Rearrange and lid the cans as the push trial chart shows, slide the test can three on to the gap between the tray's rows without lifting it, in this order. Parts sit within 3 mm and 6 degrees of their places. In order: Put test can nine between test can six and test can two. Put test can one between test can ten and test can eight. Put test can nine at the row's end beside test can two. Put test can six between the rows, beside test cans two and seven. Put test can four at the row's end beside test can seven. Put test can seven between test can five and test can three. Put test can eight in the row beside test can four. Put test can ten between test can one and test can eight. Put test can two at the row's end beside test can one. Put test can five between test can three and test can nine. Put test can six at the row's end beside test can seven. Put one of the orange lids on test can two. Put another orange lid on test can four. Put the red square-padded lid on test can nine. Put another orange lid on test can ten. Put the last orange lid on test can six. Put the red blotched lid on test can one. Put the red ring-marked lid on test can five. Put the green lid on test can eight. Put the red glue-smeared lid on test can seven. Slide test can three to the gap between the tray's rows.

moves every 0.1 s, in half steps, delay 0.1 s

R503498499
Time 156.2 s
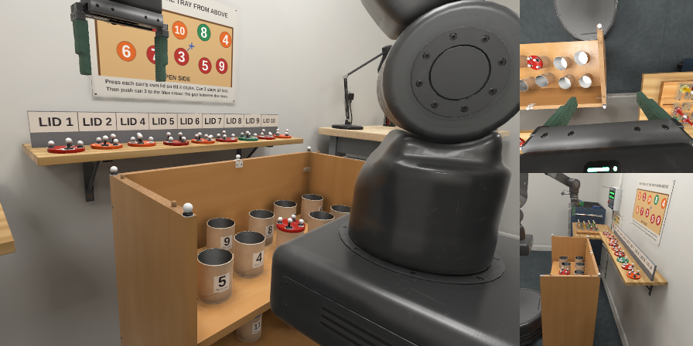C513 R445492380500600500431500428110e516389341

R511502501
R527506506
R550510512
R574514516
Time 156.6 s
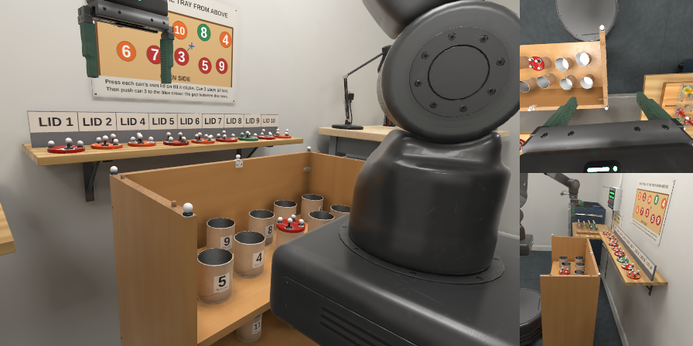C513 R449493381500600500431500428110e517388341

R592520520500502500500
R605524522
R608524524500502500500
R608524524
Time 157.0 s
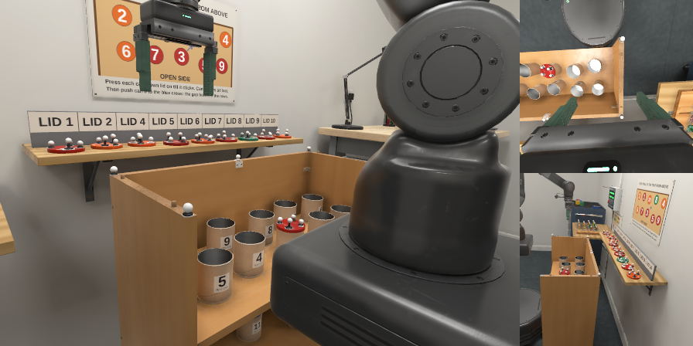C513 R468498385500600500430500428110e527386340

R608526524501502498500
R608526524501504498500
R608524524
R608524524
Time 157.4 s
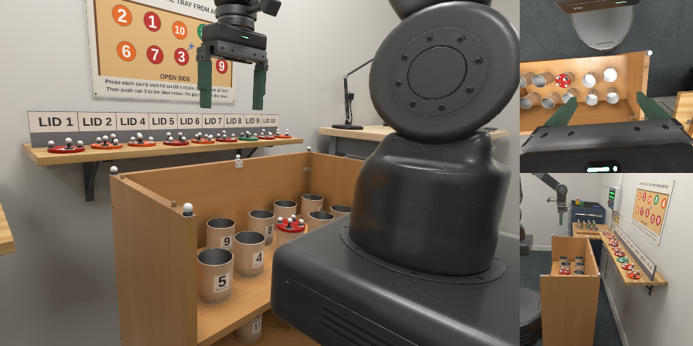C513 R491504391500600500429499430110e536385338

R602524523
R595524524501502498500
R577518518
R555512513
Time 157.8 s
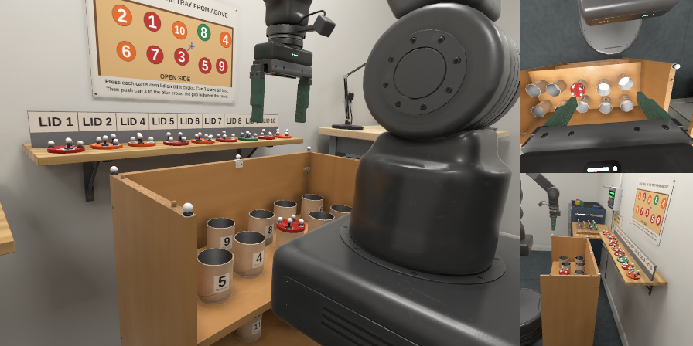C513 R512509396499600499428499431110e540384337

R530506508
R511502504
hold
hold
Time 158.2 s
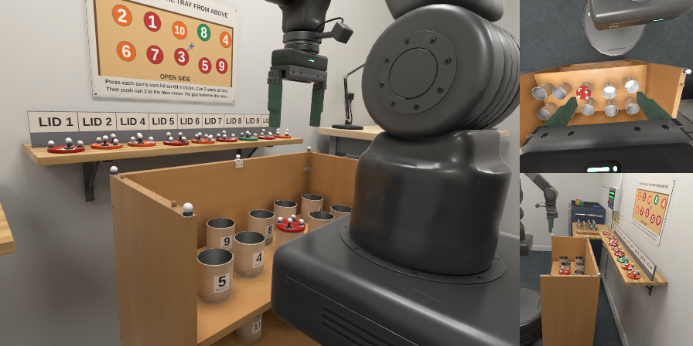C513 R518510397500600500428500431110e541384338

B500499500
B500492500
B501479500
B502465501
B503453501
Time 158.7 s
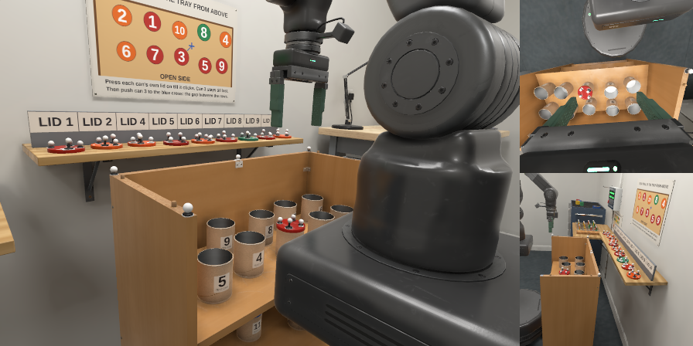C513 R520510399501600500428501431110e543384341

B503445501
B503439501
B504437502
B504438502
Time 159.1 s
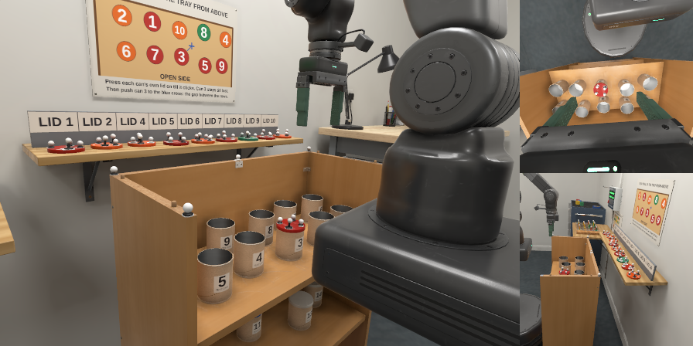C513 R535510416500600500428500430110e558384357

R500500500 B503443501
B502450501
B502461501
B502474500
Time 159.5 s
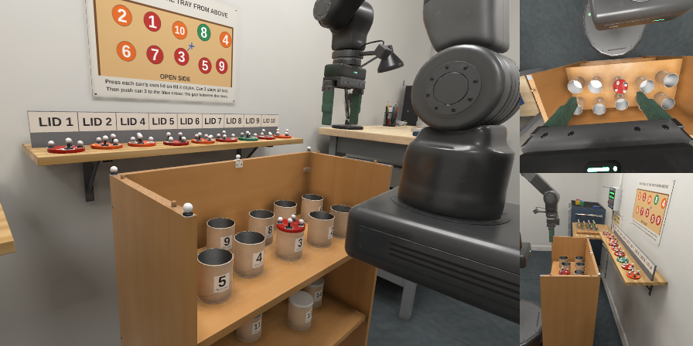C513 R551510435500600500429500430110e574384376

B501488500
hold
hold
hold
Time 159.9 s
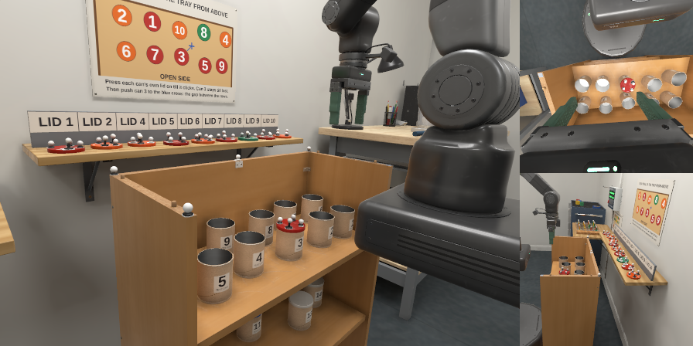C513 R555510440500600500429500430110e578384381

hold
hold
hold
hold
R500506500e500508500
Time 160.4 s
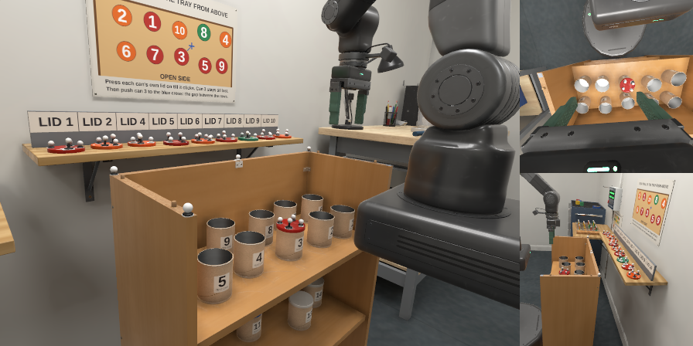C513 R555510440500600500429500430110e578384381

R500522500e500522500
R500538500e499536502
R501548498e497542505
R501550498e496542507
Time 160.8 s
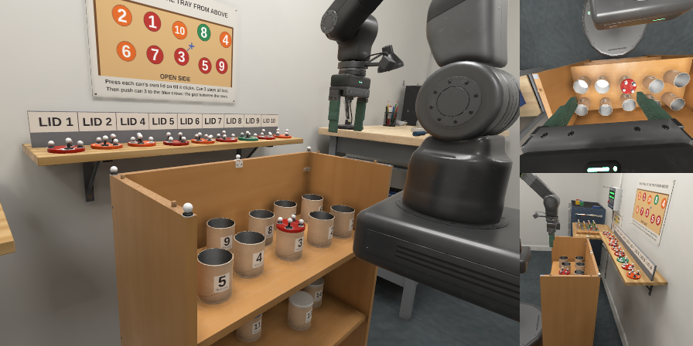C513 R555516440500600500429500430110e578388382

R500546500e498542503
R500544500e500542500
R500540500e501542498
R498532499e507540492
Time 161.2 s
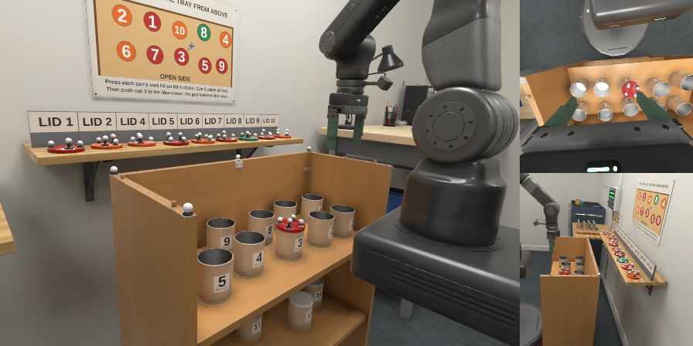C513 R555526440500600500429500430110e577398383

R498516499e509530489
hold
hold
hold
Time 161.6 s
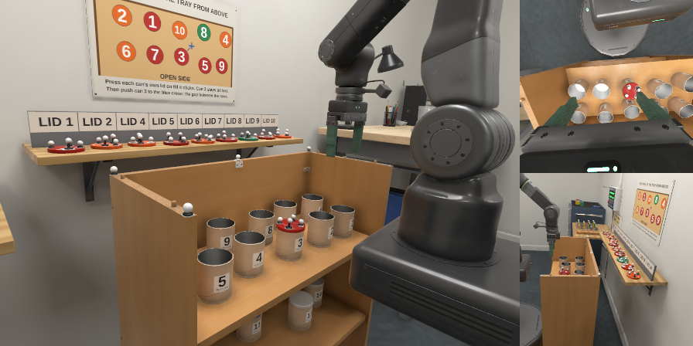C513 R555529440500600500429500430110e578404381

hold
R488508497500500500476
R471516495
R447528492
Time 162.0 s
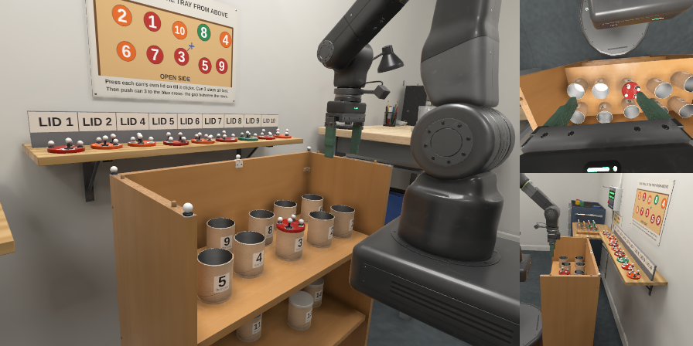C513 R553530440500600500429500430110e578403382

R427536490
R412544489
R405550489
R403554488501504503500
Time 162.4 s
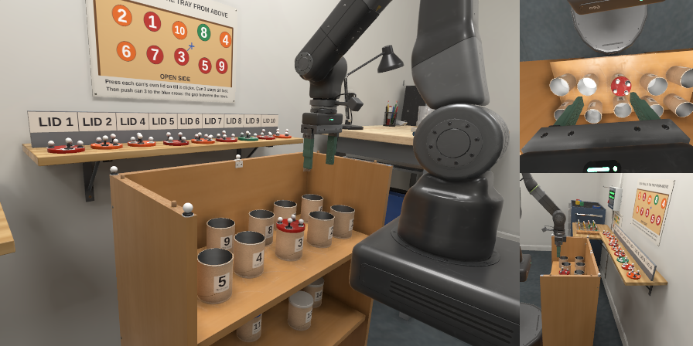C513 R537538438501600500429501430086e567405389

R402554490502506504500
R404554491504506505500
R403554493504506505500
R405552494502508504500
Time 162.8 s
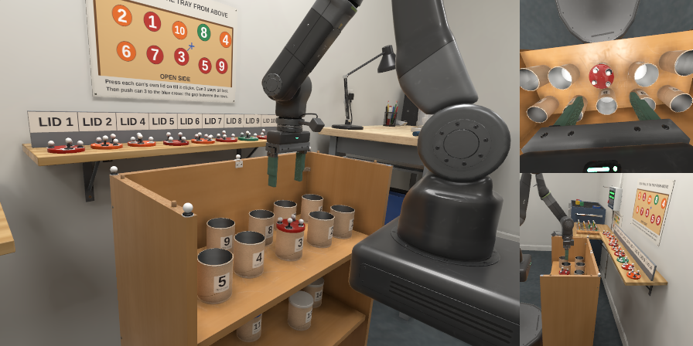C513 R516550436500600502426501433086e549411397

R404552495501508505500
R401550496501506505500
R403550497502504504500
R409546498
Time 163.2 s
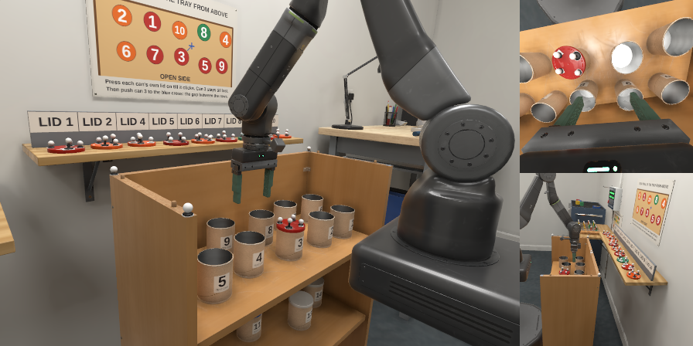C513 R495561435498600504423500437086e530420400

R420540498
R441530498
R461520500
R479508500
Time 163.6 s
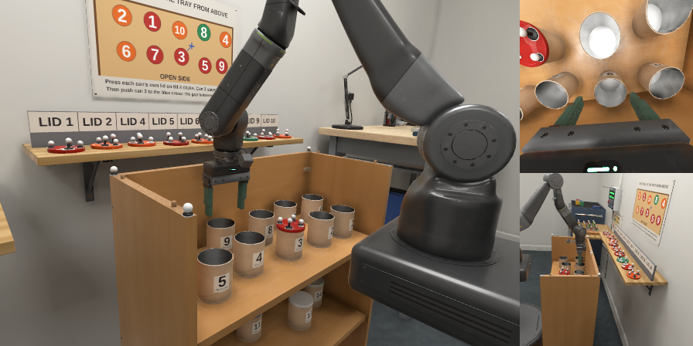C513 R480569435497600504422500437086e517430401

hold
hold
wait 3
R504498500
hold
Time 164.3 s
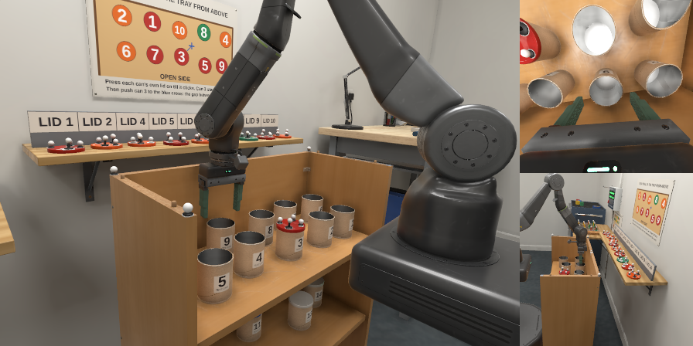C513 R478570435497600504422500437086e515432401

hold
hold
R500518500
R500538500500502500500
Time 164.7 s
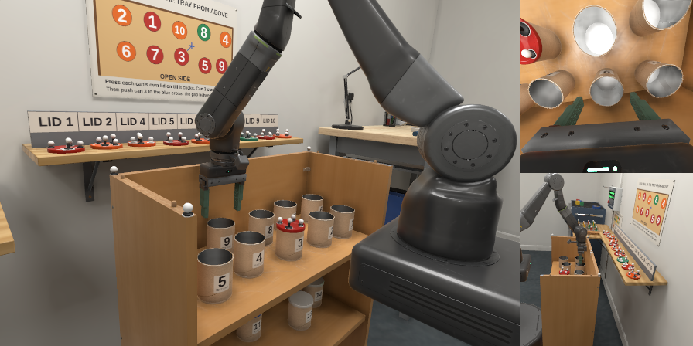C513 R478570435497600504422500437086e515431401

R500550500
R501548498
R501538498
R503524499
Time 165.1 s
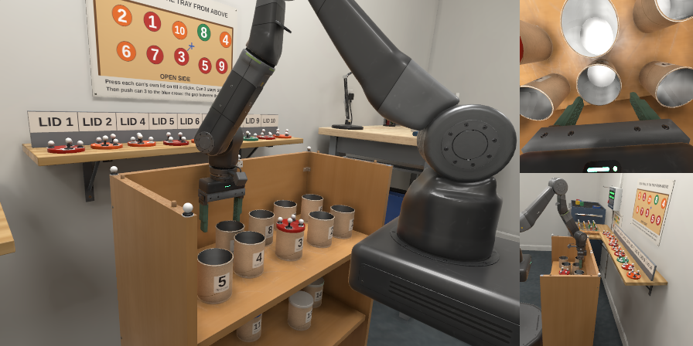C513 R478580435497600504422500438086e509438403

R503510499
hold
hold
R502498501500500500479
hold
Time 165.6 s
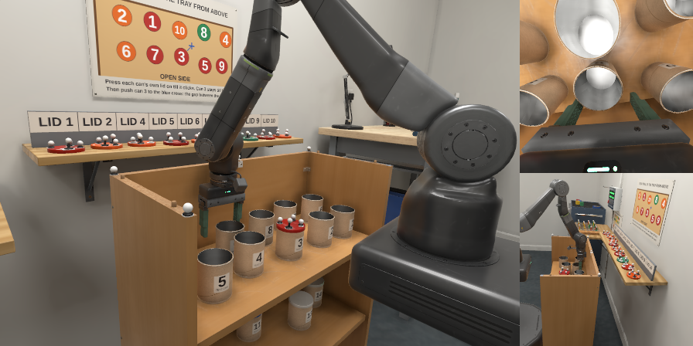C513 R478583435497600504422500438086e507440404

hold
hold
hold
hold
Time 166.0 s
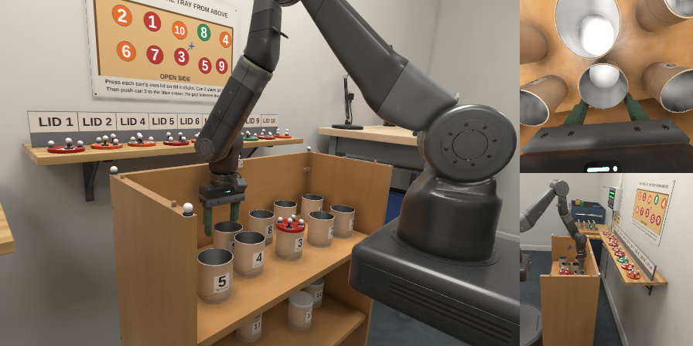C513 R478583435497600504422500438065e507440404

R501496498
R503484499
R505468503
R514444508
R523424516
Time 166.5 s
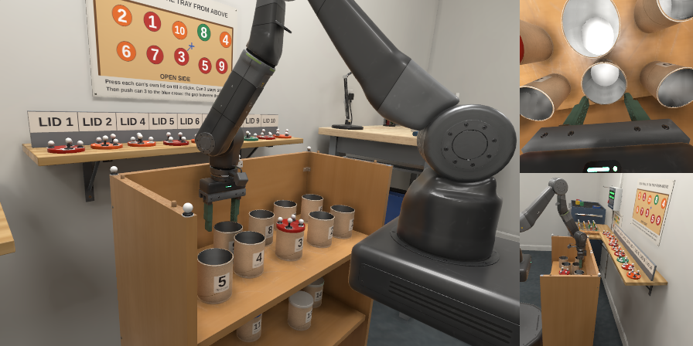C513 R479578435497600504422500438065e509438404

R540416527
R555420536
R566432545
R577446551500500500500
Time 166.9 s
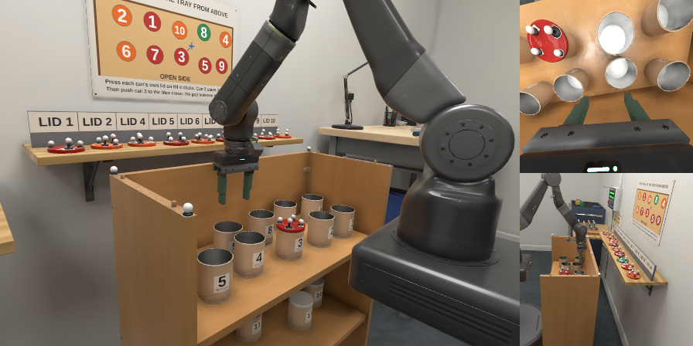C513 R488561442497600504422500438065e523426403

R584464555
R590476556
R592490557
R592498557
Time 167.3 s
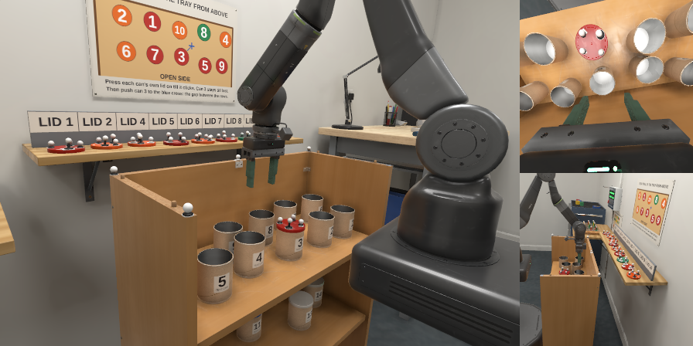C513 R506554454496600504422499438065e537420408

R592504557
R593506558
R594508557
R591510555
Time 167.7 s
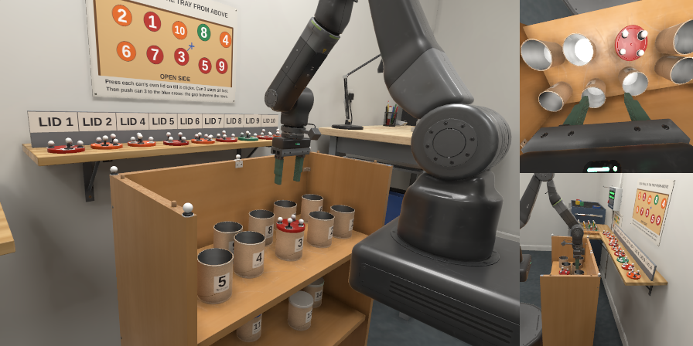C513 R525555466496600504422499438065e545419416

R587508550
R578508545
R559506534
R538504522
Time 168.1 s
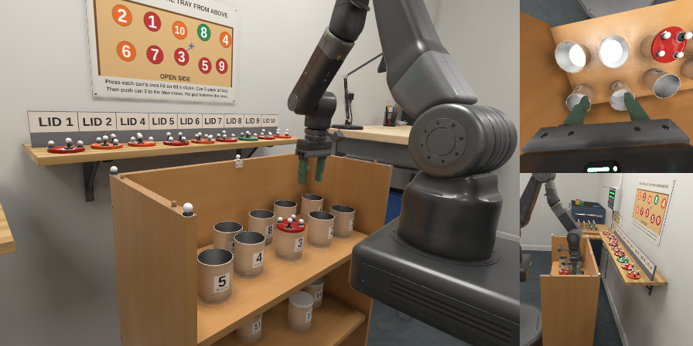C513 R543557476496600504422499438065e553420425

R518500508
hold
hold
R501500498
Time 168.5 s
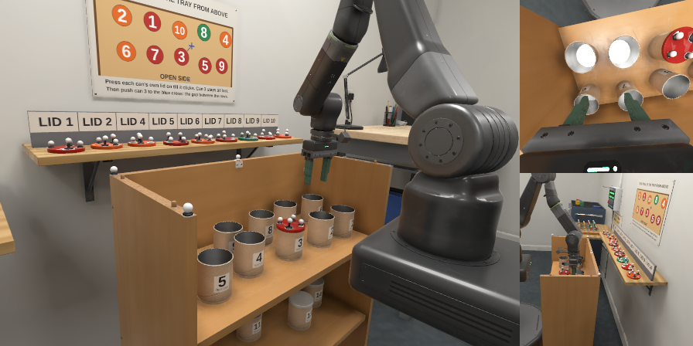C513 R546558478497600504422500438065e556421427

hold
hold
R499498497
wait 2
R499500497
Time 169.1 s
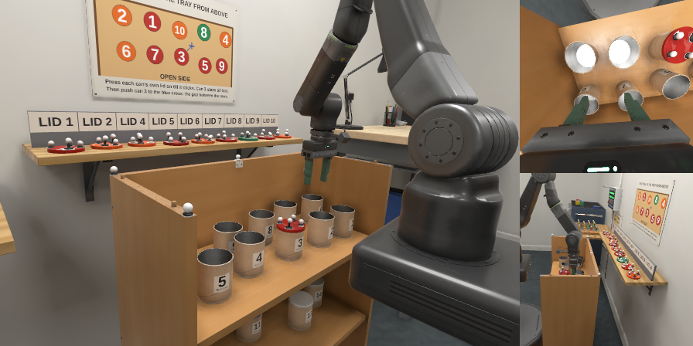C513 R546558478497600504422500438065e555421427

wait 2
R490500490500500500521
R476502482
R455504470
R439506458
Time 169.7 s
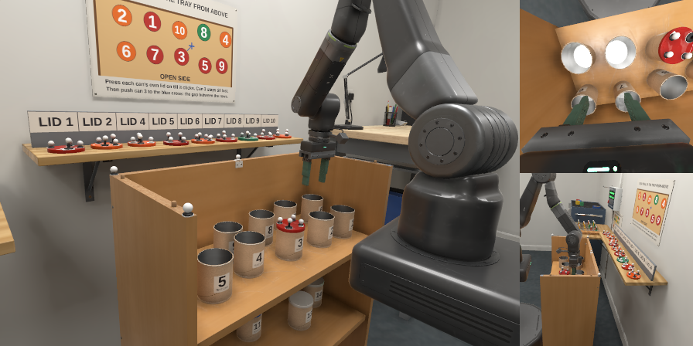C513 R544558477497600504422500438065e554421426

R425510445498500499500
R419512440
R419514437498500499500
R420516435
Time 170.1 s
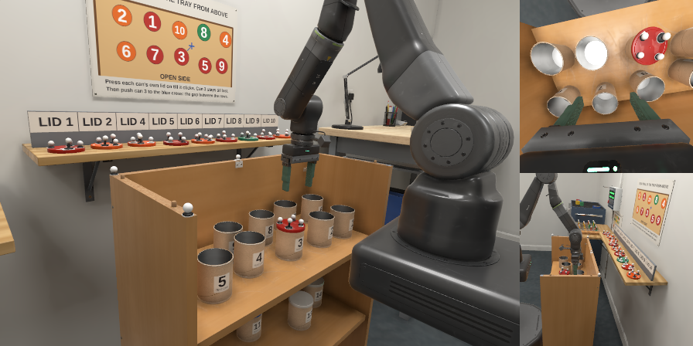C513 R529561466498600503422500438086e545421421

R421518434497500501500
R422518432497500501500
R423518433498500499500
R423518433498500499500
